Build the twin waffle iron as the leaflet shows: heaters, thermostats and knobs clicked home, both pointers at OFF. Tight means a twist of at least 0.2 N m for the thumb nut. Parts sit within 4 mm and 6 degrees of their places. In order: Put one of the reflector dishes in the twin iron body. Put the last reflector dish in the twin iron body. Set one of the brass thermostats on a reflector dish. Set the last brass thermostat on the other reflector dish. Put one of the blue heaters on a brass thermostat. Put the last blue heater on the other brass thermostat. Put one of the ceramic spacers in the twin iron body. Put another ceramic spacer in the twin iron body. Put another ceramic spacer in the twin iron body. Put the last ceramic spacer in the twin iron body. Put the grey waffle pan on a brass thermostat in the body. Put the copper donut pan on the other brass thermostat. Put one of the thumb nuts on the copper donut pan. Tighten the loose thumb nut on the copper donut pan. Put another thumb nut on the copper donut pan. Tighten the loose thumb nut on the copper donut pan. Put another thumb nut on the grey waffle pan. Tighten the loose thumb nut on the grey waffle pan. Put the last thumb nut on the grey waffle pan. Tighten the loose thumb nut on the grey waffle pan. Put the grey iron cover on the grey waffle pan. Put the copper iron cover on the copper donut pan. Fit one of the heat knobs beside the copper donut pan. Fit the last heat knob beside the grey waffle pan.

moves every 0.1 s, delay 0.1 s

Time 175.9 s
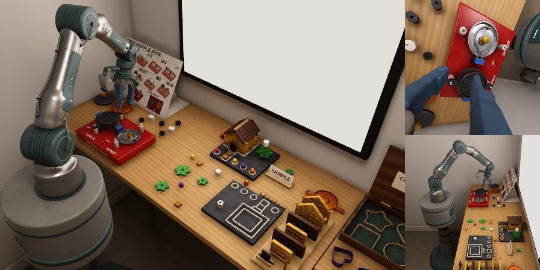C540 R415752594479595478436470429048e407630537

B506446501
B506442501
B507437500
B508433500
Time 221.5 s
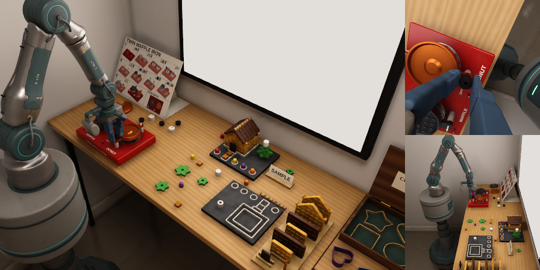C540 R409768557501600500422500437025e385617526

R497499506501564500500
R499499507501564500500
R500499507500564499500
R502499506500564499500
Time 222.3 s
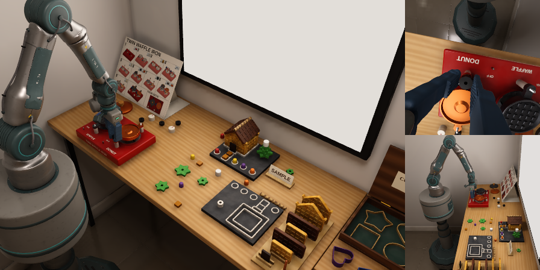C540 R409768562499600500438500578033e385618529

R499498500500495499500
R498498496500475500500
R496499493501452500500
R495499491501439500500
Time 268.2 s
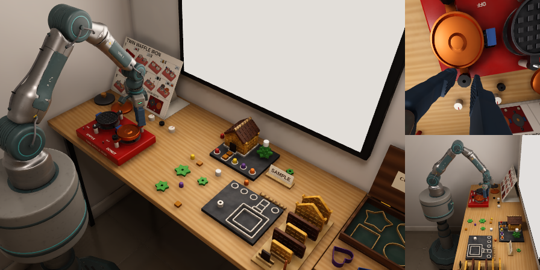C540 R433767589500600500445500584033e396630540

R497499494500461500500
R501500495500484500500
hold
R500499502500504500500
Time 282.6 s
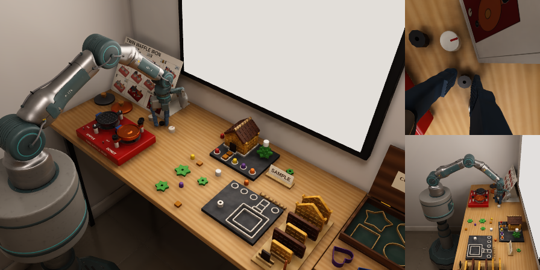C540 R460789612500600500597500522024e413663556

hold
hold
hold
R500486499
R499472499
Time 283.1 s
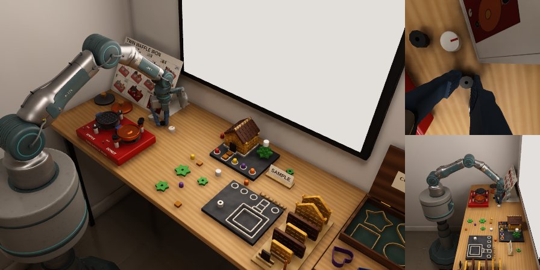C540 R460788612500600500597500522023e413662555

R497455499
R492448499
R482446499
R470451499500499500500
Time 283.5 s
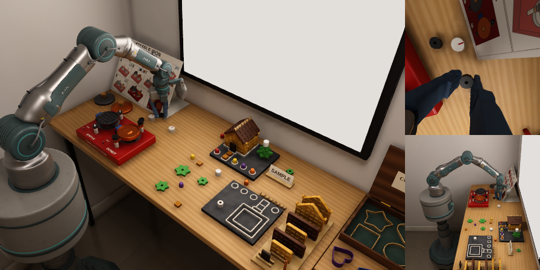C540 R458771612500600500597500522023e408649551

R458466499500494500500
R452480500500487501500
R456493500499473501500
R464497499500460501500
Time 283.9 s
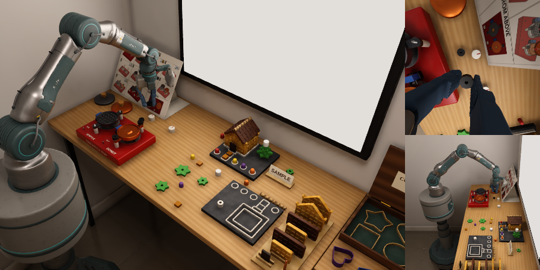C540 R442759612500600500594500534023e397638549

R470499498500453501500
R473498498500452501500
R475498499500452501500
R476499499500452501500
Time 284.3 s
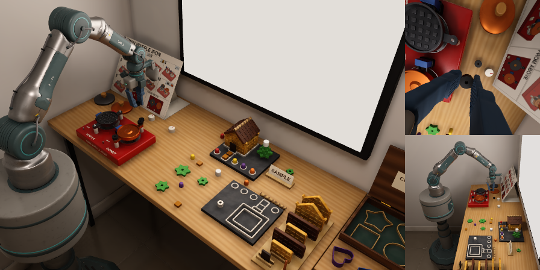C540 R430759612500600500554500584023e391635548

R477499499501452501500
R477498498501451501500
R476498498500451501500
R476499499500452500500
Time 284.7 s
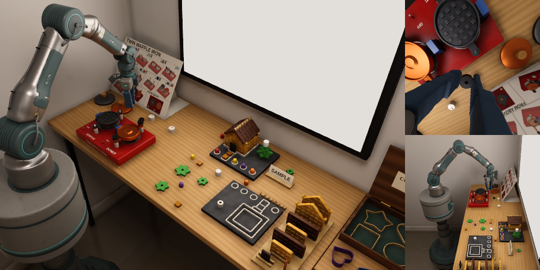C540 R420759612500600500489500599023e386632548

R475500499500453500500
R475501499500455501500
R476502498500460501500
R479504499500467501500
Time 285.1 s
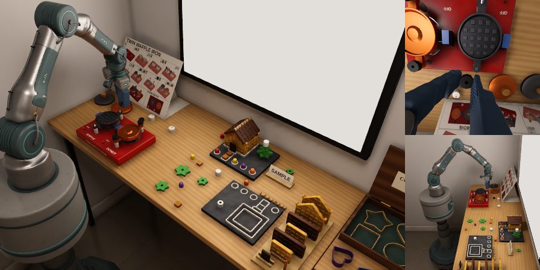C540 R410760612500600499432501573023e381631549

R486507498500478501500
R492509498500487501500
R497506498
R499501499501498500500
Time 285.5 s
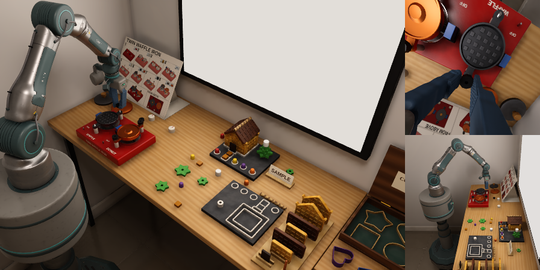C540 R405763612500600499414500550023e380631550

hold
hold
hold
hold
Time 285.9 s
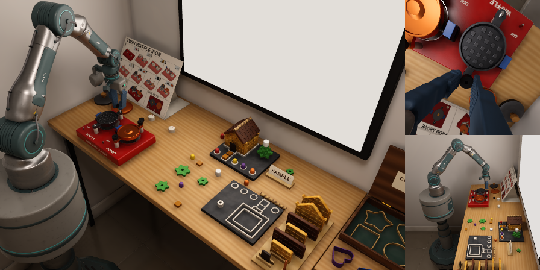C540 R405763612500600500413500550023e380631550

hold
hold
R501499498
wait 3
R500501499500499499500
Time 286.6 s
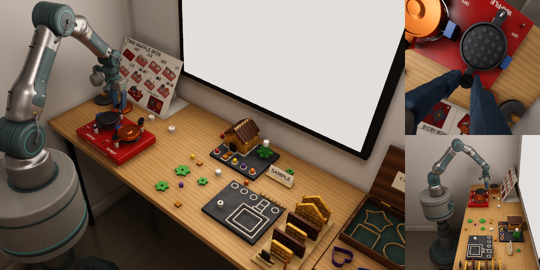C540 R405763612500600500413500550023e380631550

R501504499
R501505499
R501505499
R500504498
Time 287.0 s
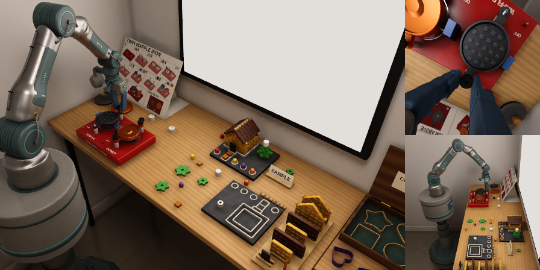C540 R405765613500600500413501549023e380633551

R500504498
R500503499
hold
hold
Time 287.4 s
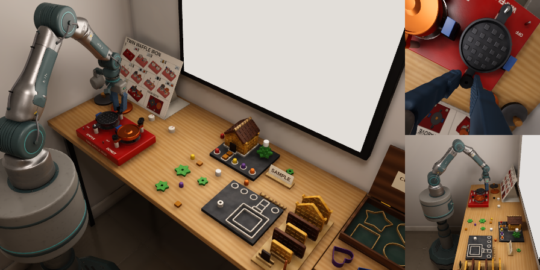C540 R405767612500600500413500549023e381633552

R502499501500525500500
R504499503499550499500
R506499503499563499500
R507499502500564499500
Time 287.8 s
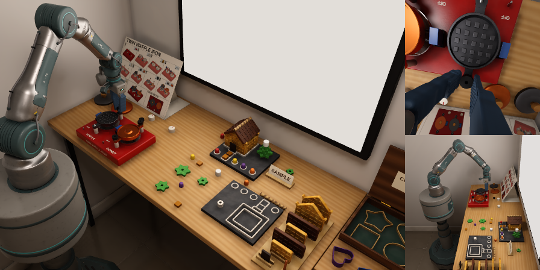C540 R407767614499600499451500587023e382634553

R507499500500564499500
R508499499499564499500
R508499497499564499500
R507499496499564499500
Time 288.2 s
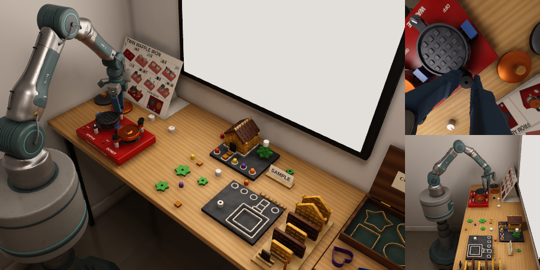C540 R409767614499600500538500593023e383635552

R507499495499564499500
R506499494498564499500
R504499493498564499500
R503499492498560499510
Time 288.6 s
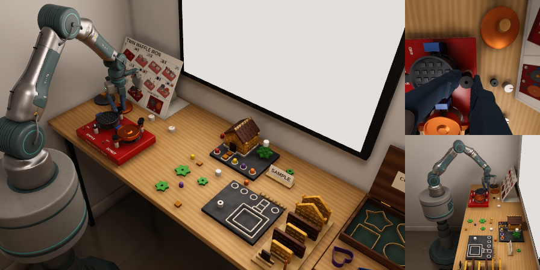C540 R411767612499600501596500529024e384634551

R504499494499539500509
R505499496499516500500
R503499498
R500499499499496500500
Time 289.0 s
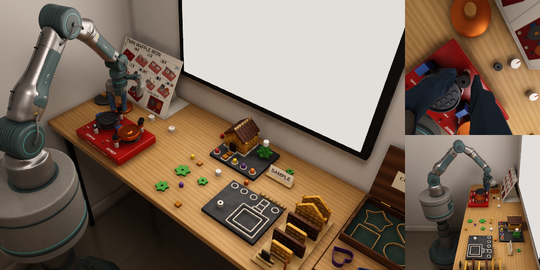C540 R413767611499600500600501494034e385634551

R498499502500475500500
R498499505500452500500
R497499507501438500500
R496499507501436500500
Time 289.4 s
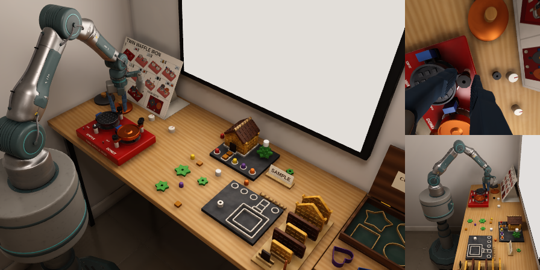C540 R412767613500600499588500547033e384635552

R494498505501436501500
R492498503500436501500
R491499501500436501500
R491499499500436500500
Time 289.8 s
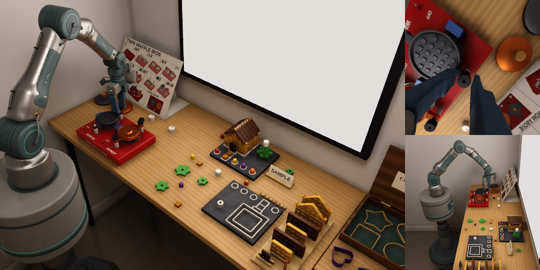C540 R409767615500600499519501598033e383635553

R491499497501436500500
R492498496501436501500
R493498494500436501500
R495498494500440501478
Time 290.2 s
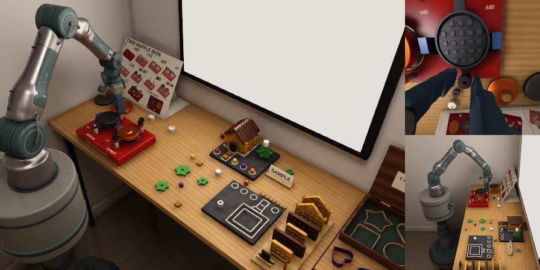C540 R406767614500600500435500576033e381634553

R497499494500461500500
R501500495500484500500
hold
R501500498500504500500
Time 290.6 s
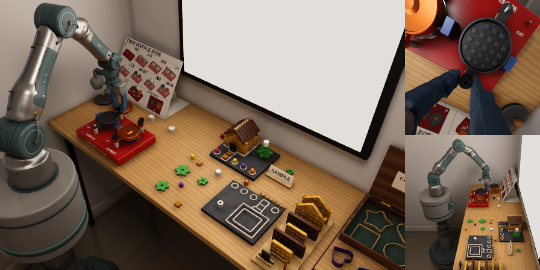C540 R405767612500600500413500549025e381633552

R503500500500525500500
R504500502500548500500
R506500502499562499500
R507500502499565499500
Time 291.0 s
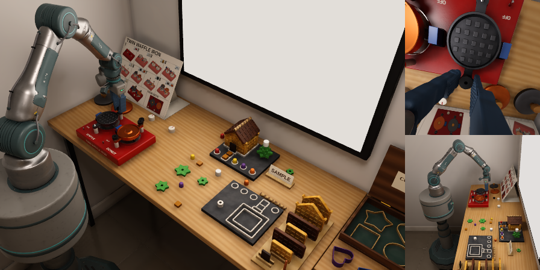C540 R406767614500600500450500587025e382634553

R508499500499565499500
R508499499500565499500
R508499497499565499500
R507499495499565499500
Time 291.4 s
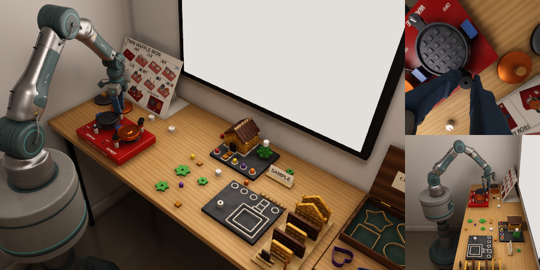C540 R409767614499600500537500593025e383635553

R506499494499565499500
R506499493498565499500
R504499492498564499500
R503499492499560499510
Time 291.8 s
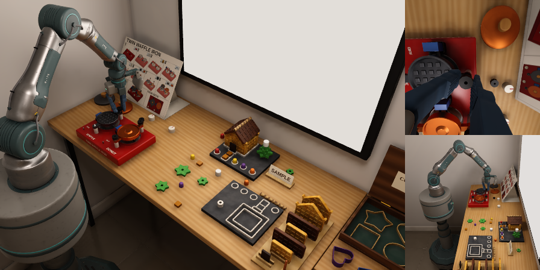C540 R411768612499600500596500529025e384634552

R503498494499539500508
R504498496499516500500
R503498498
R501498499500496500500
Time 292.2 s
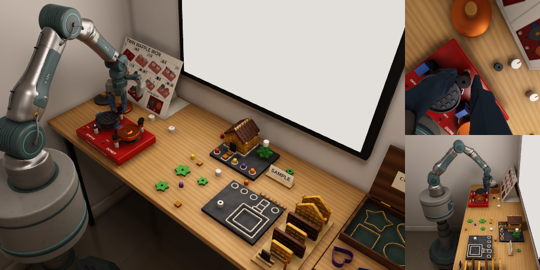C540 R412767610499600500600501494033e385634551

R499498502500475500500
R498498505500452500500
R497499507500439500500
R495499507501436500500
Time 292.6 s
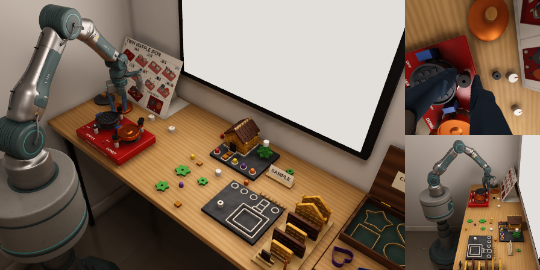C540 R412767613500600499588501547033e384635552

R493499505501436501500
R492498503500436501500
R492498501500436501500
R492499500501436500500
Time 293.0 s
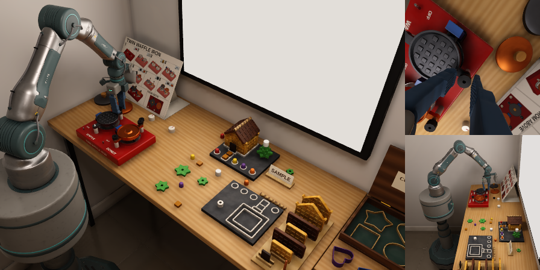C540 R409767615500600499519501598033e383635553

R491499498501436501500
R491499496500436501500
R493498494500436501500
R494498493500440500478
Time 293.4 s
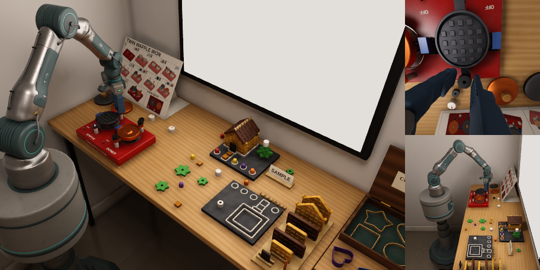C540 R406767614500600499435501576033e381634553

R498499493501461500500
R501500495500484500500
hold
R502499499500504500500
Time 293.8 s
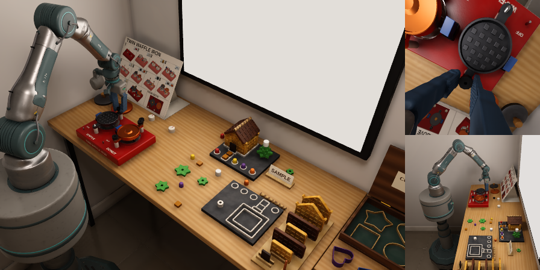C540 R405767612500600500413500549025e381633552

R503499501500525500500
R505499503499548499500
R507499503499562499500
R508499502500565499500
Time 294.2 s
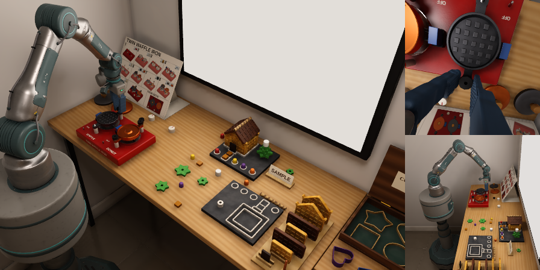C540 R406767614499600500450500587025e382634553

R508499500500565499500
R509499499499565499500
R508499497499565499500
R508499495499565499500
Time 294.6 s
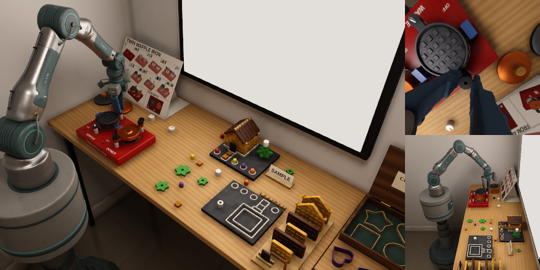C540 R409768614499600501537500593025e383635553

R507499494498565499500
R506499492498565499500
R505499491498565499500
R503499491499561500500
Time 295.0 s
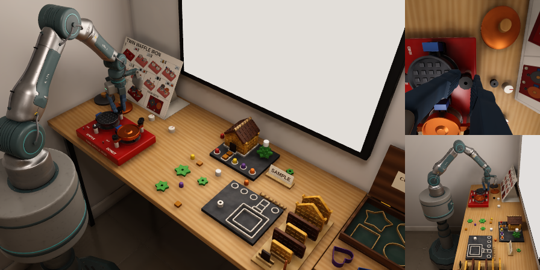C540 R411768612499600501596500530025e384634552

R502499493499540500500
R501499496499517500500
R501499497
hold
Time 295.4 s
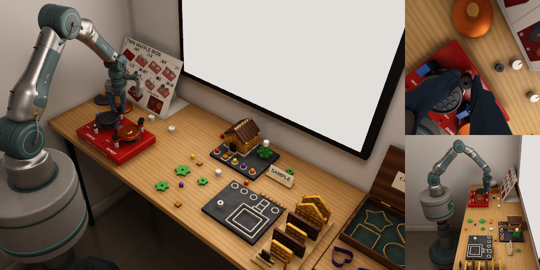C540 R411768611499600500600501495025e384634551

hold
R503498498500500500510
R504497498500501500508
hold
R501498499499496500500
R498499502500475500500
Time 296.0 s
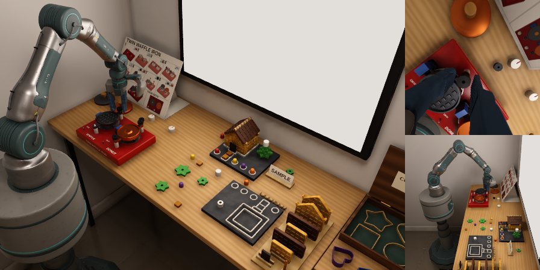C540 R413767611499600500600501494033e385634551

R498499505500452500500
R497499507500439500500
R495499507500436500500
R493499505501436501500
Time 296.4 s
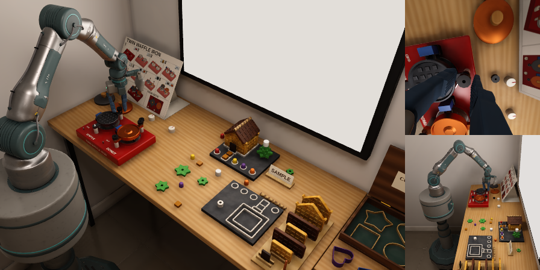C540 R412767613500600499583500556033e384635553

R493498503501436501500
R492498501500436501500
R491498500500436501500
R491499498500436501500
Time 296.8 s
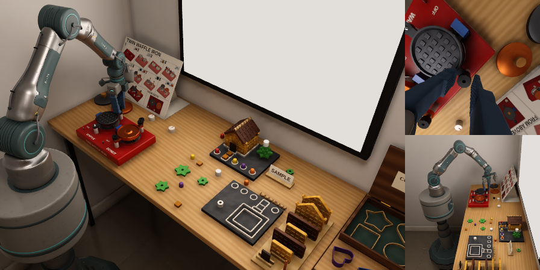C540 R408767615500600499508501600033e382635553

R492499496501436501500
R492499493501436501500
R494498493501440500478
R498499494500461500500
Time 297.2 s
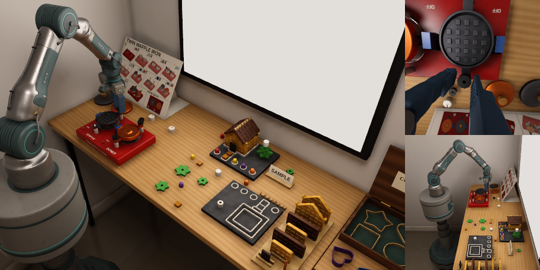C540 R405767614500600500427500569033e381634553

R501500496500484500500
R501500498
R500500499500504500500
R502500501500525500500
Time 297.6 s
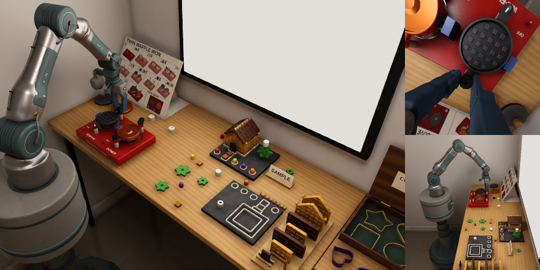C540 R405767612500600500413500549024e381633552

R504500503500549500500
R505500503499563499500
R506499503499565499500
R507499501500565499500
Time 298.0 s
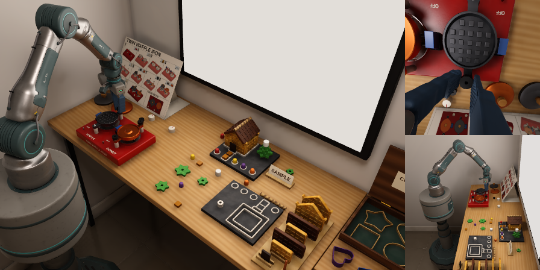C540 R407767614500600500460500592024e382635553

R507499500500565499500
R507499498499565499500
R507499497499565499500
R506499495499565499500
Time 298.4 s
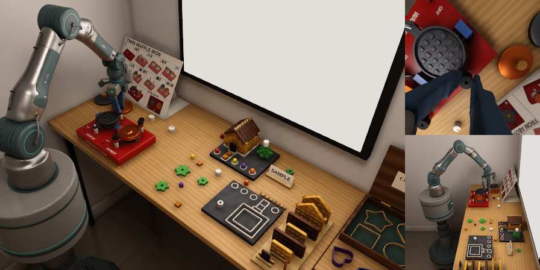C540 R409767614499600500547500588024e384635552

R506499494499565499500
R504499493499564499500
R503499493498560499510
R504498494498540500509
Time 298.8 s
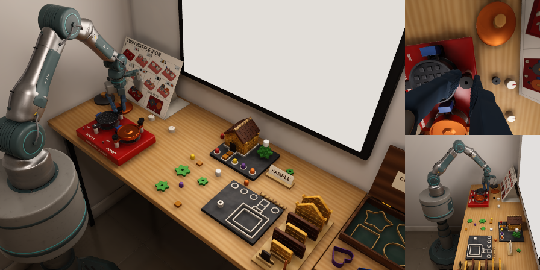C540 R411768611499600501598500519023e384634551

R504498497499517500500
hold
R500498498500496500500
R499498501500475500500
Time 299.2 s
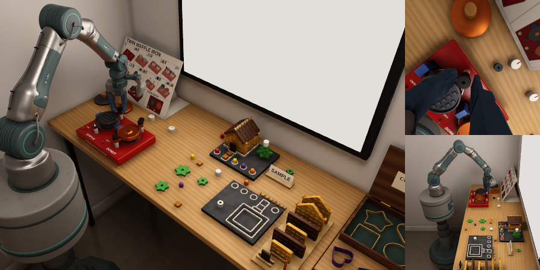C540 R412767611499600500600501495033e385634551

R499498505500452500500
R497499507500439500500
R496499507500436500500
R494499505501436501500
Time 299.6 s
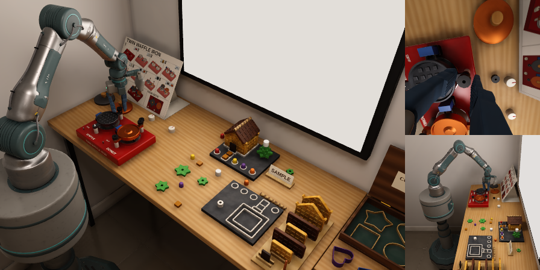C540 R411767613500600499583501556033e384635553

R492498503501436501500
R492498501501436501500
R491498499500436500500
R491499498500436500500
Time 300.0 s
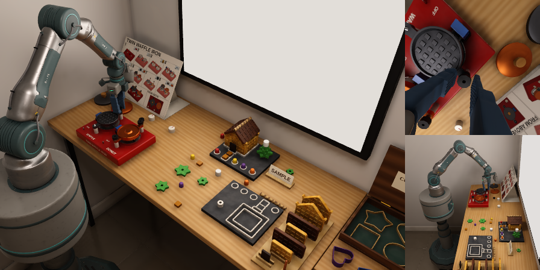C540 R409767615500600500508500600033e382635553

R491499496500436501500
R493499494500436501500
R495498493501440501478
R498499494501461500500
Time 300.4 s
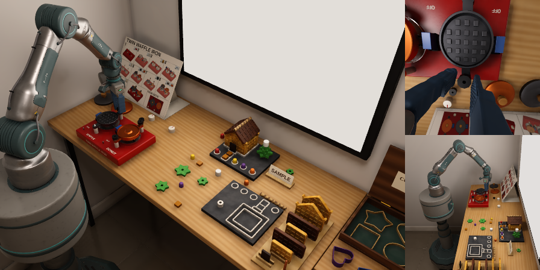C540 R405767614500600499427501569033e381634553

R501500495500484500500
hold
R500499499499504500500
R502499501500525500500
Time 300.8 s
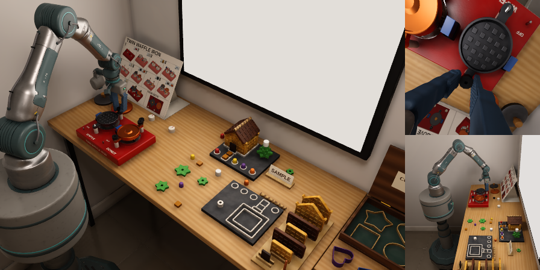C540 R405767612500600500413500549024e381634552

R504499503500548499500
R506499503500562499500
R506499502500564499500
R507499501500564499500
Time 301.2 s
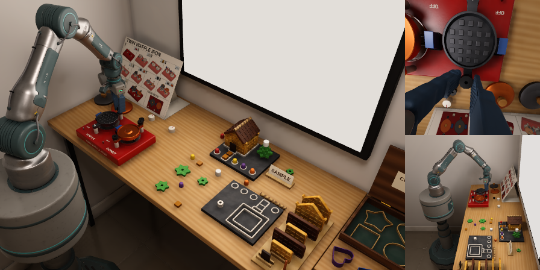C540 R407767614499600500461500592024e382635553

R507499499499564499500
R507499498499564499500
R507499496499564499500
R506499495499564499500
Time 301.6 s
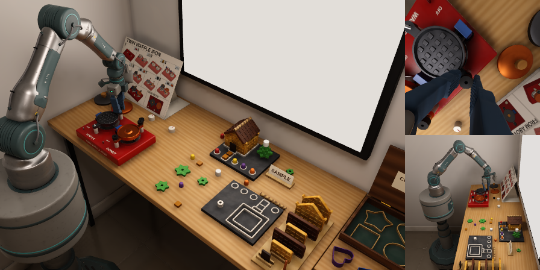C540 R410768614499600500547500588024e384635552

R505499494499564499500
R504499493498564499500
R502499493499560499500
R501499495499539500500
